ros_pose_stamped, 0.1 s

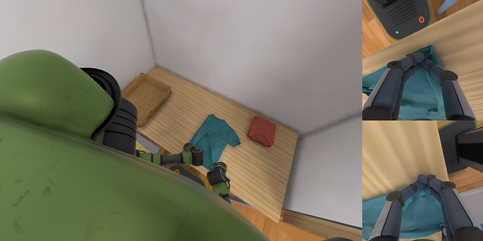R 271 -112 21, 0 4 -100, -96 28 1, 0, tips 0 -5 145, 12 -1 144, -12 6 148. L 269 94 24, 0 0 -100, 48 88 0, 0, tips 0 5 147, 12 -5 147, -12 -5 147. Base. Camera 84 34 924, 38 25 -89, 55 -84 0
right_pose: {position: {x: 0.2713, y: -0.1122, z: 0.0208}, orientation: {x: -0.598, y: 0.801, z: 0.014, w: 0.012}}
right_gripper: {position: 0.0000}
right_thumb: {thumb_x: 0.0000, thumb_y: -0.0053, thumb_z: 0.1453}
right_index: {index_x: 0.0115, index_y: -0.0014, index_z: 0.1443}
right_middle: {middle_x: -0.0115, middle_y: 0.0057, middle_z: 0.1478}
left_pose: {position: {x: 0.2690, y: 0.0939, z: 0.0240}, orientation: {x: -0.247, y: -0.969, z: 0.001, w: 0.000}}
left_gripper: {position: 0.0000}
left_thumb: {thumb_x: 0.0000, thumb_y: 0.0052, thumb_z: 0.1465}
left_index: {index_x: 0.0115, index_y: -0.0052, index_z: 0.1469}
left_middle: {middle_x: -0.0115, middle_y: -0.0051, middle_z: 0.1473}
base: {forward: 0.0000, left: 0.0000, turn_left: 0.000}

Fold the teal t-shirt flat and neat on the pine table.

right_pose: {position: {x: 0.2712, y: -0.1120, z: 0.0208}, orientation: {x: -0.598, y: 0.801, z: 0.014, w: 0.012}}
right_thumb: {thumb_x: 0.0000, thumb_y: 0.0178, thumb_z: 0.1317}
right_index: {index_x: 0.0115, index_y: -0.0133, index_z: 0.1375}
right_middle: {middle_x: -0.0115, middle_y: -0.0162, middle_z: 0.1367}
left_pose: {position: {x: 0.2671, y: 0.0928, z: 0.0248}, orientation: {x: -0.247, y: -0.969, z: 0.001, w: 0.000}}
left_thumb: {thumb_x: 0.0000, thumb_y: -0.0153, thumb_z: 0.1340}
left_index: {index_x: 0.0115, index_y: 0.0092, index_z: 0.1390}
left_middle: {middle_x: -0.0115, middle_y: 0.0094, middle_z: 0.1388}
base: {forward: 0.0001, left: -0.0001, turn_left: 0.000}
